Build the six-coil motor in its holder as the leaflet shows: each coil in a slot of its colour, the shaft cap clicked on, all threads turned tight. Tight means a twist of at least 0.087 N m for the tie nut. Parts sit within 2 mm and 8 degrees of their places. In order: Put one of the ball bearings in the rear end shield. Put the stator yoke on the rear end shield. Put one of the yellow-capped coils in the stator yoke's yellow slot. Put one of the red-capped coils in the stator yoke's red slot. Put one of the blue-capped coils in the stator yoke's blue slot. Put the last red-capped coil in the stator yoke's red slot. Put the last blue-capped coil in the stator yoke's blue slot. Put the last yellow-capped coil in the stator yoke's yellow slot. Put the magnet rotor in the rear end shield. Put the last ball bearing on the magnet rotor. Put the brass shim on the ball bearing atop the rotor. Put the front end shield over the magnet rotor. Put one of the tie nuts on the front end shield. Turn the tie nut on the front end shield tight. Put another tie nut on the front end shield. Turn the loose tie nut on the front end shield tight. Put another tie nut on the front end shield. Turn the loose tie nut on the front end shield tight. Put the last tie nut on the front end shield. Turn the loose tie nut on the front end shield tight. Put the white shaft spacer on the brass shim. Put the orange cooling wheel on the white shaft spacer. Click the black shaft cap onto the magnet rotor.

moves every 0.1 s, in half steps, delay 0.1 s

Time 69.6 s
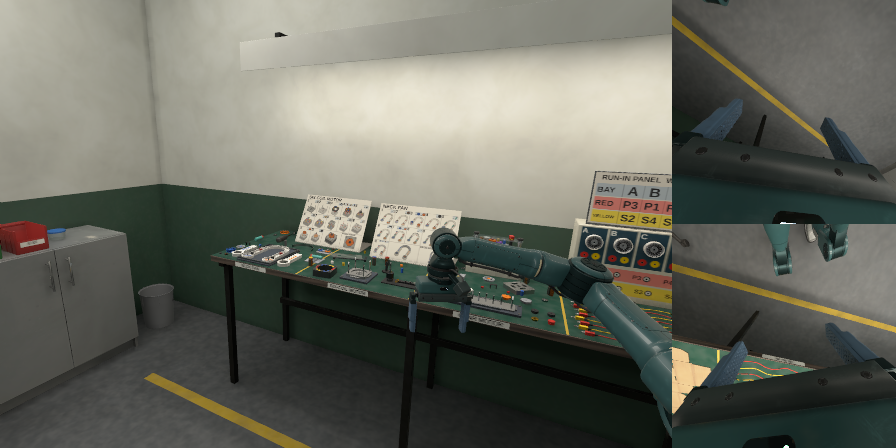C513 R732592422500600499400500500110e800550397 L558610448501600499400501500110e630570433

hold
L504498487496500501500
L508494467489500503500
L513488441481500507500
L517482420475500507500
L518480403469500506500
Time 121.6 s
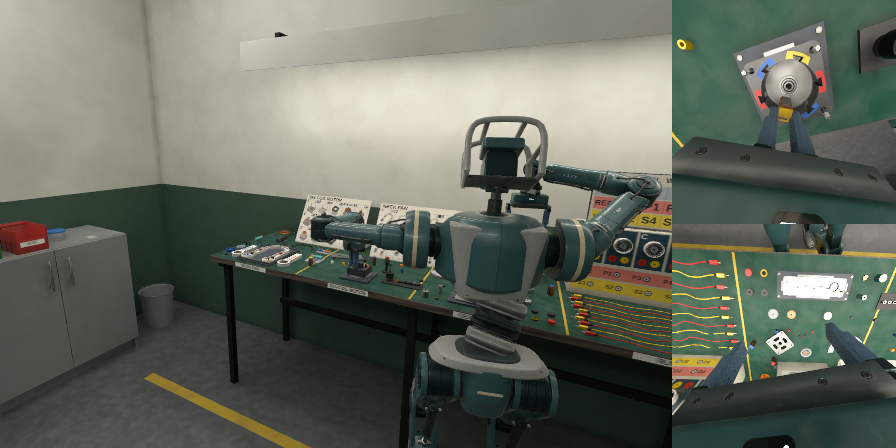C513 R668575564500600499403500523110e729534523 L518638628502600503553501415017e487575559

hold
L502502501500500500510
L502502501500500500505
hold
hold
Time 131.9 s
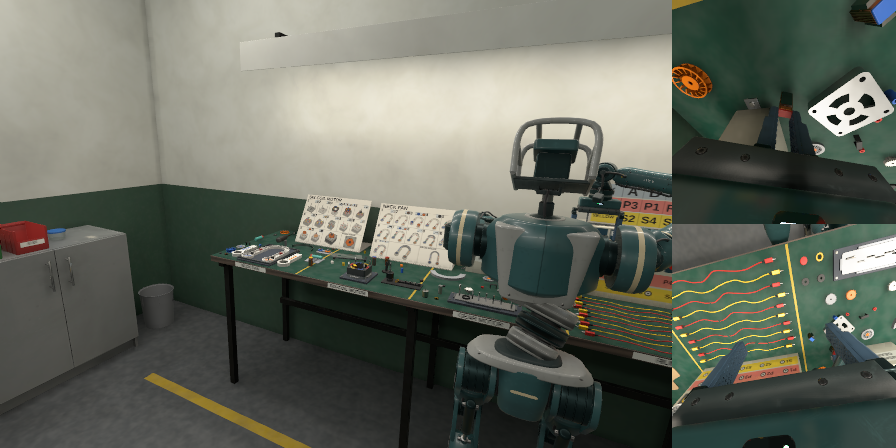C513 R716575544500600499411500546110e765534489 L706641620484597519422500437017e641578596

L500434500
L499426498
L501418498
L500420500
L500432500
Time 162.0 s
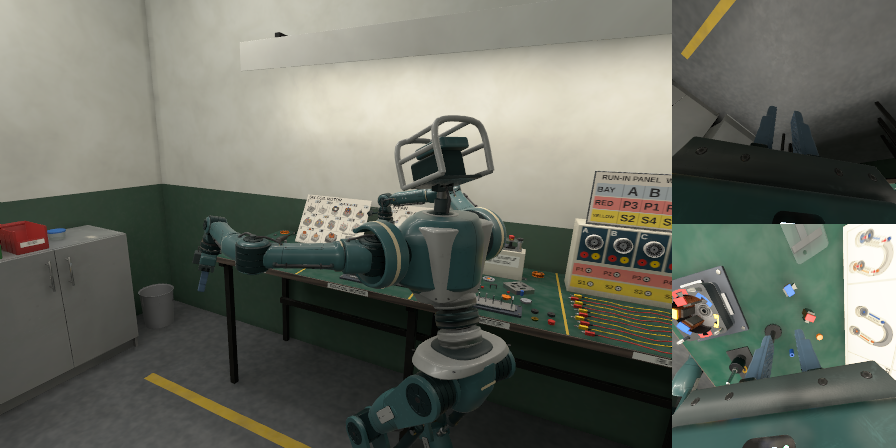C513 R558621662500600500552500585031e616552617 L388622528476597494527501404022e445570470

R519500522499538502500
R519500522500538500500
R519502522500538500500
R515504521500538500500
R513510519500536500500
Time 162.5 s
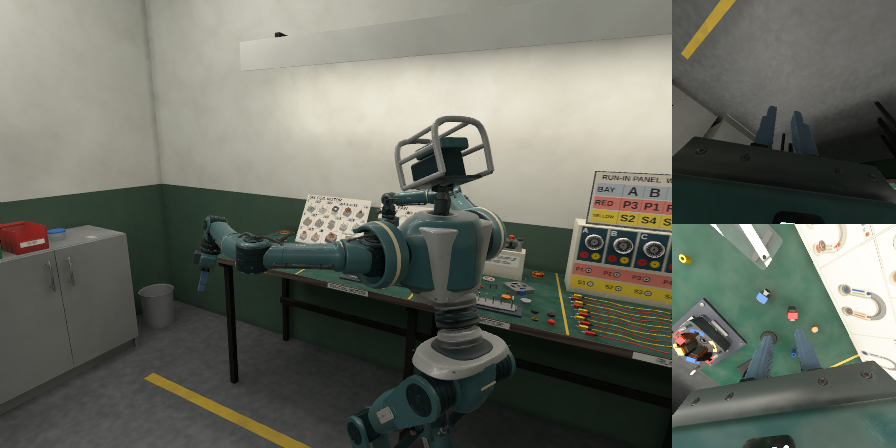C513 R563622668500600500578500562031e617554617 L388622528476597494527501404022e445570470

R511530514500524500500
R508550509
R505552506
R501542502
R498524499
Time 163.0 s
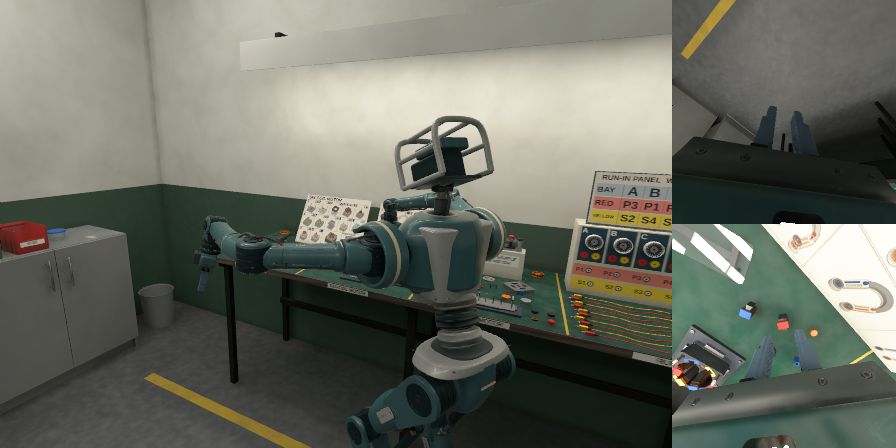C513 R566630671500600500588500547031e616559618 L388622528476597494527501404022e445570470

hold
hold
hold
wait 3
R502510499500502500497
R503520497500502500495
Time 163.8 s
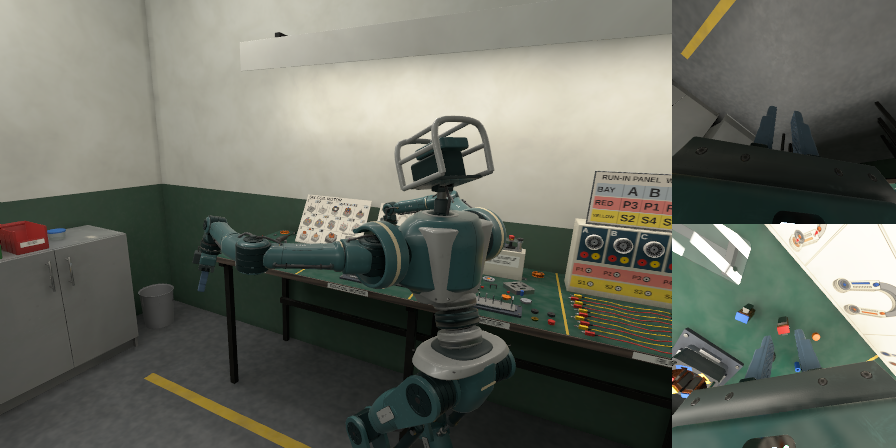C513 R566633671500600500588500548031e616560619 L388622528476597494527501404022e445570470

R504528495500502500500
R501528496
R501524498500502500500
R500516500e503520503
R500508500e506514502
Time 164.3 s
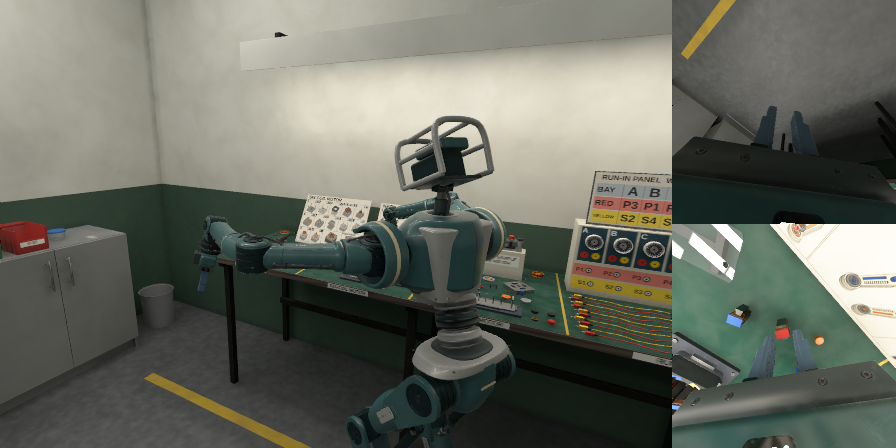C513 R566639670500600500589500546026e616563619 L388622528476597494527501404022e445570470

hold
hold
hold
R500500500500500500482
hold
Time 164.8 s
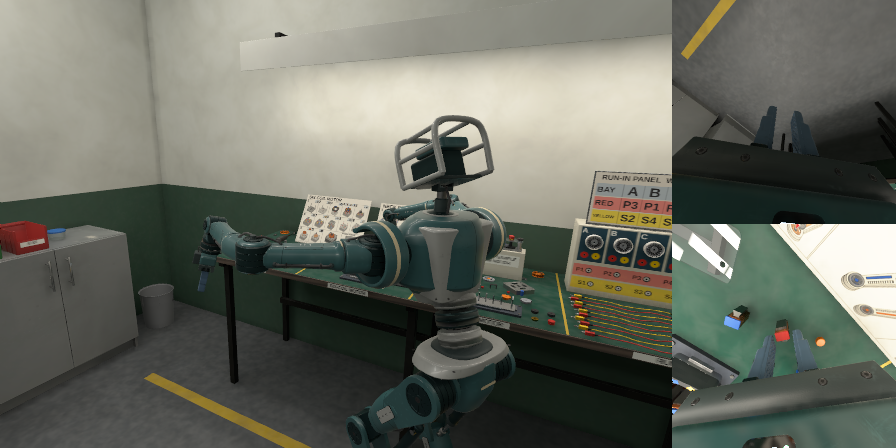C513 R566640670500600500589500546026e617564619 L388622528476597494527501404022e445570470

hold
hold
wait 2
R500482500
R500460500
R500436500
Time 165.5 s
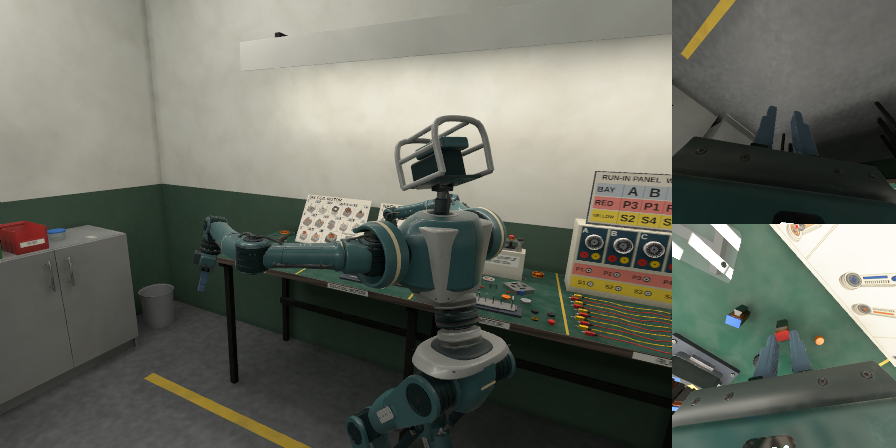C513 R566638670500600500589500546017e617564619 L388622528476597494527501404022e445570470

R501422498
R500412500
R500414500
R500428500
R500448500
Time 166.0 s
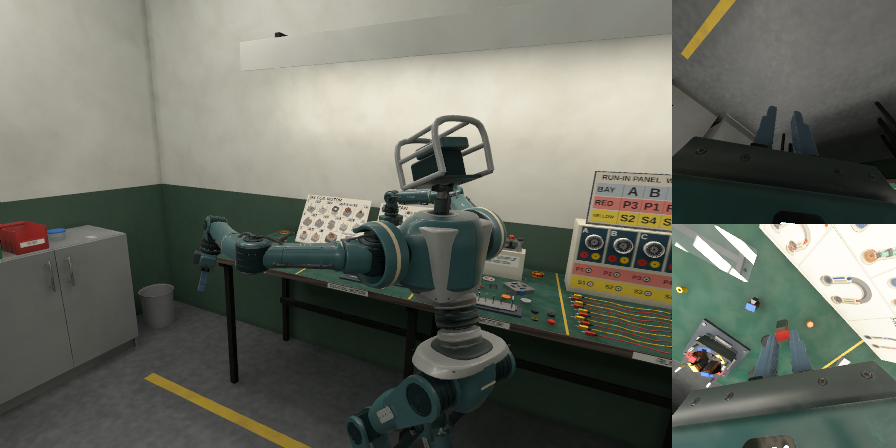C513 R566619670500600500589500546017e619555618 L388622528476597494527501404022e445570470

R500474500
hold
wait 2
R500500500
R499500498500498500500
R487500481500492500500
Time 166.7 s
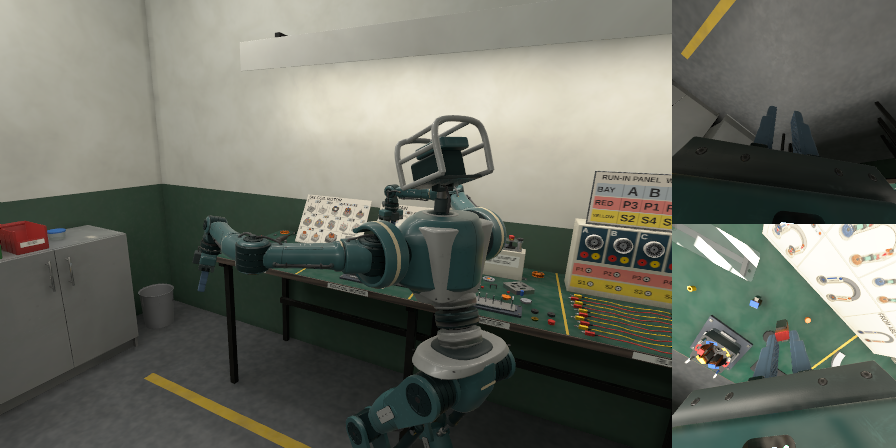C513 R566612670500600500589500546017e619552617 L388622528476597494527501404022e445570470

R471500462500484500500
R455500441500476500500e497484495
R442498427500468500500e492480493
R438498421500466500500
R436500419500464500500
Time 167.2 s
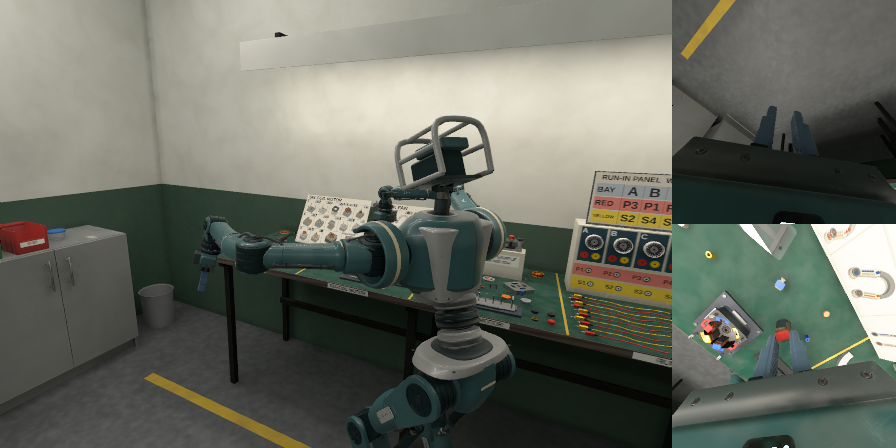C513 R555612657500600500578500563017e618550616 L388622528476597494527501404022e445570470

R436502419500464500500
R435500416500464500500
R438502419498466499500
R444508427498468499500
R462532451498478499500
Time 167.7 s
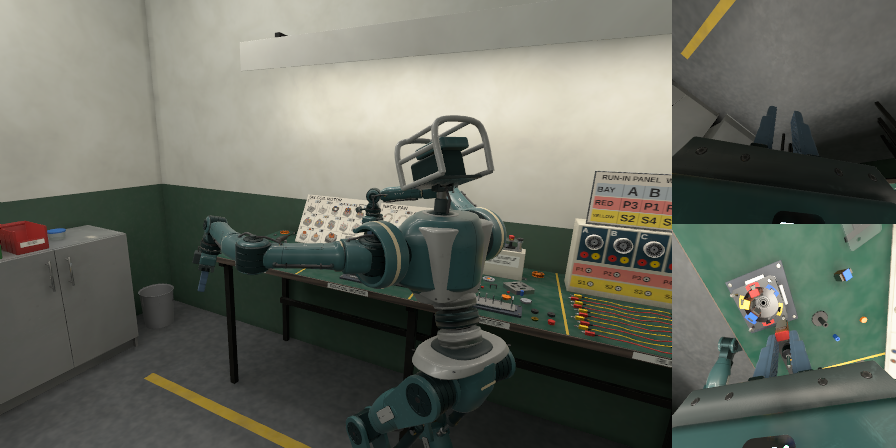C513 R539613636500600500554500584017e611547615 L388622528476597494527501404022e445570470

R482552476499490502500e482516503
R495554494e493516504
R498540499
R500522500
hold
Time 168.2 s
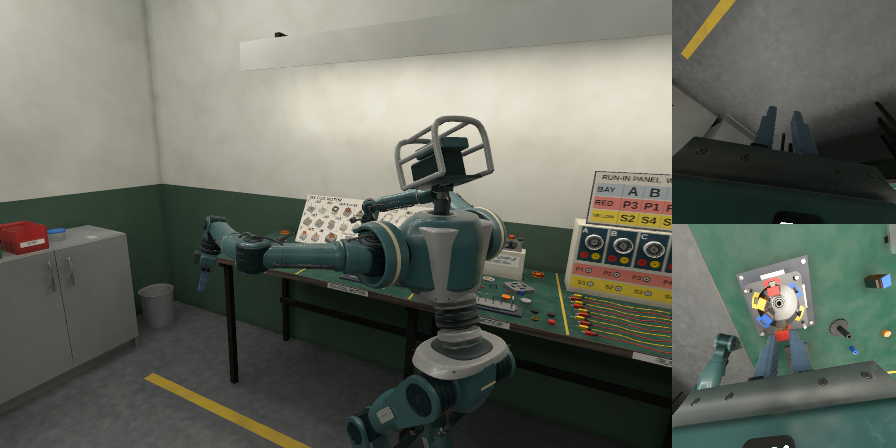C513 R535623631500600500548500588017e606551616 L388622528476597494527501404022e445570470

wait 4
R500500500
hold
hold
R501510496502498501500
R502520494504498501500
R501524496
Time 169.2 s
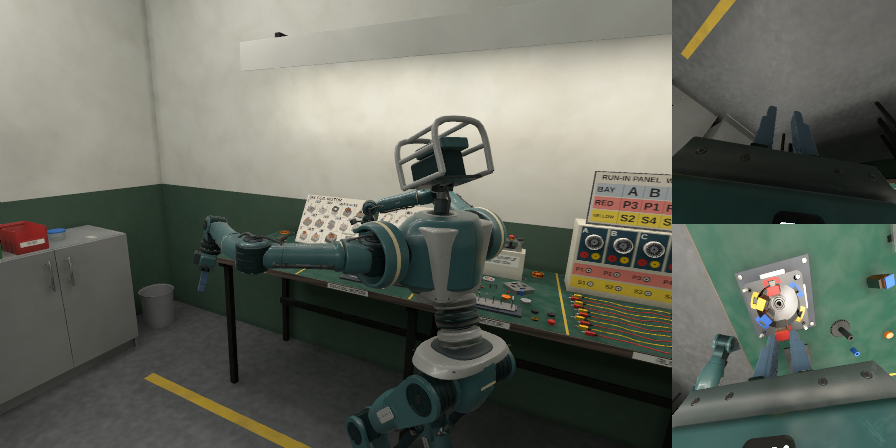C513 R535625631499600501547499588017e606551616 L388622528476597494527501404022e445570470

R501520498502500501500
R500514500
R500510500
hold
hold
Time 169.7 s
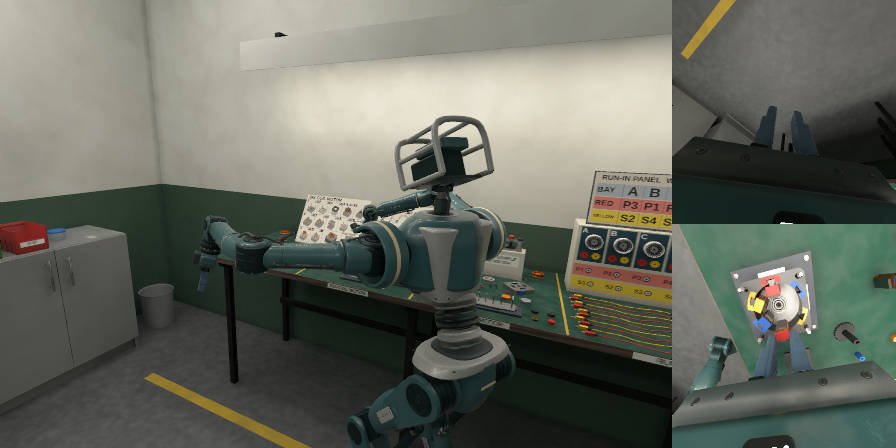C513 R535630630499600502547498588017e606553616 L388622528476597494527501404022e445570470

hold
R500510500
R500522500
R500528500
R500526500
R500520500
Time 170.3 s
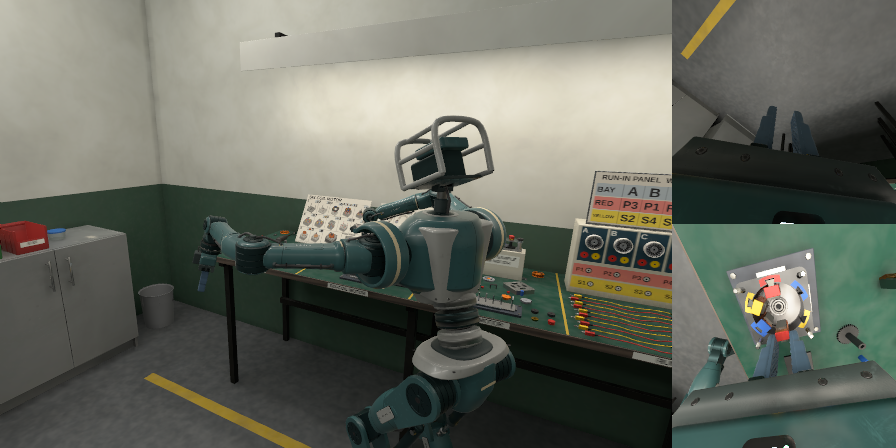C513 R535633630499600502547498588017e606555617 L388622528476597494527501404022e445570470

R500514500
R500506500
hold
hold
R500504500500500500510
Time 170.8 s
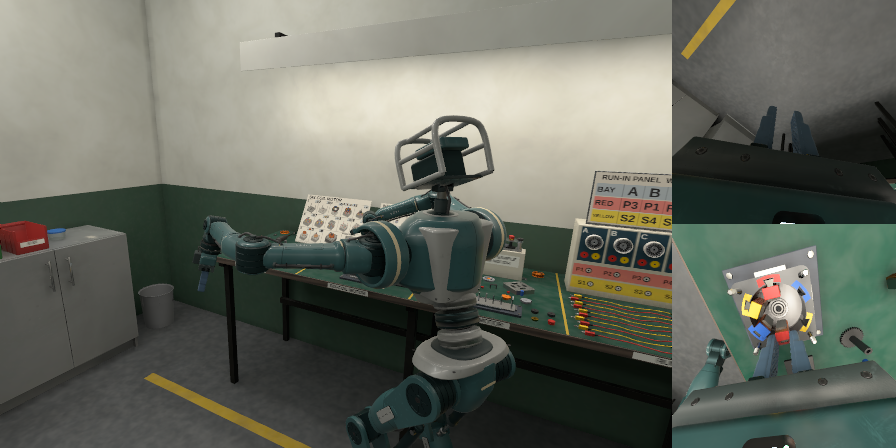C513 R535636630499600503547498588017e605556617 L388622528476597494527501404022e445570470

R500504500500500500505
hold
hold
R502494501
R502480501
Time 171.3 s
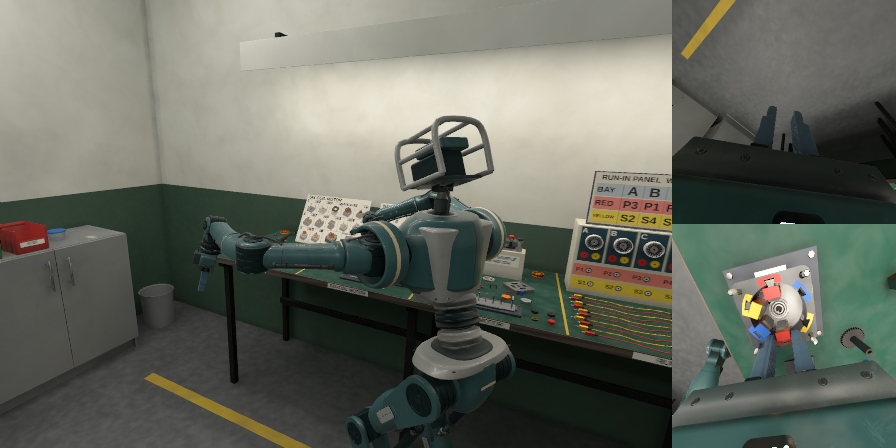C513 R535637630499600502547498588022e605557617 L388622528476597494527501404022e445570470

R500460500
R498442499
R500438500
R500444500
R500464500
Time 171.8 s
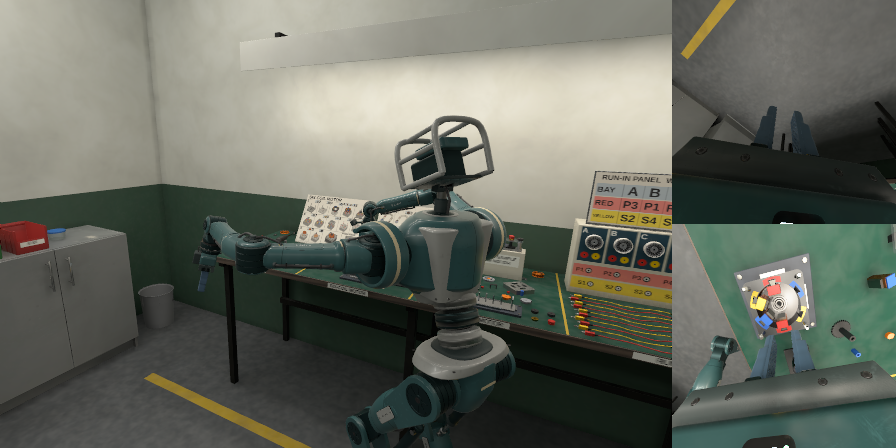C513 R535624630499600503547498588022e607552616 L388622528476597494527501404022e445570470

R500484500
R500496500
R500500500
hold
R503500509501506498500
R509500528500520500500
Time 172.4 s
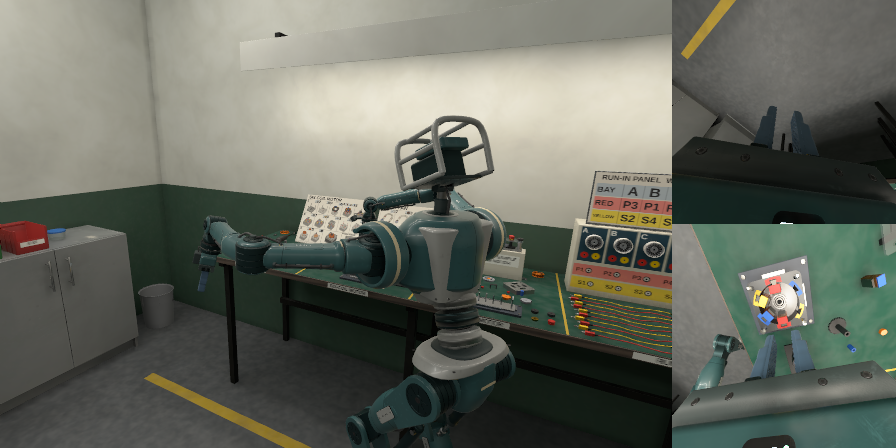C513 R535621630499600502547498588022e608550615 L388622528476597494527501404022e445570470

R511502541500532500503
R514502546498538499500
R513500548498538499500e498500499
R515500548499538502500
R513500548499538502500
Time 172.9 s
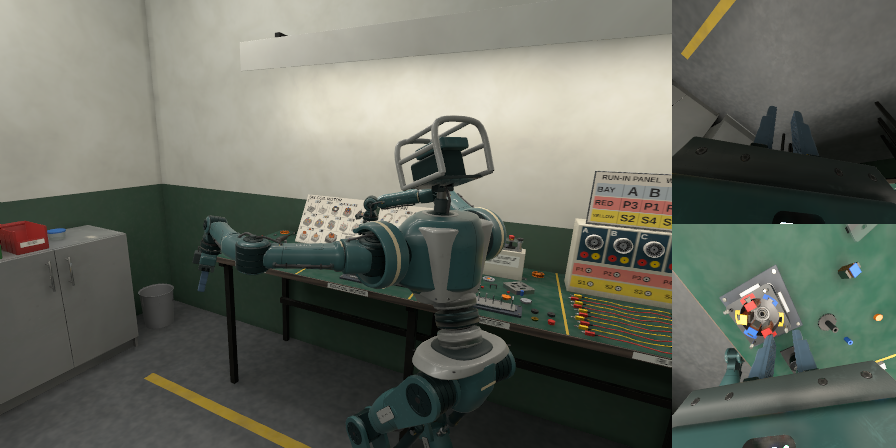C513 R538621640500600502569499572025e608551616 L388622528476597494527501404022e445570470

R514502546500538500500
R513502548500538500500
R513500548500536500500
R515500548500536500503
R514500546500538500500
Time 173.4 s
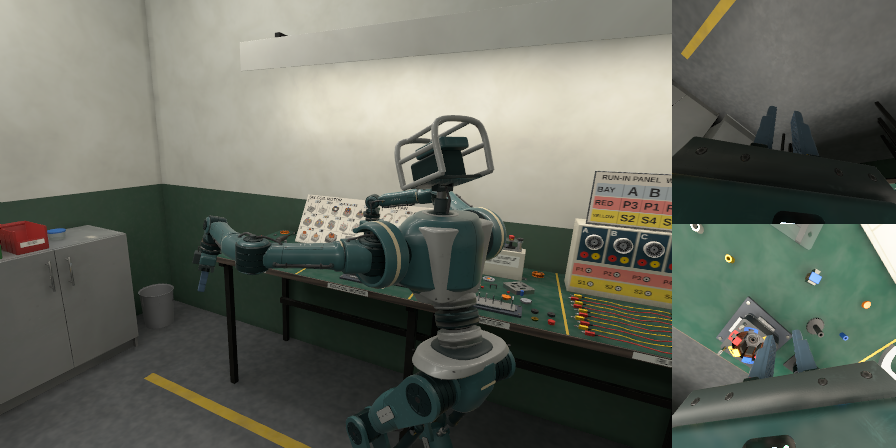C513 R542621651500600501588499547025e606553616 L388622528476597494527501404022e445570470

R513500548499538502500
R513500548499538502500
R513502548500538500500
R513500548500536500500
R514502546500536500503
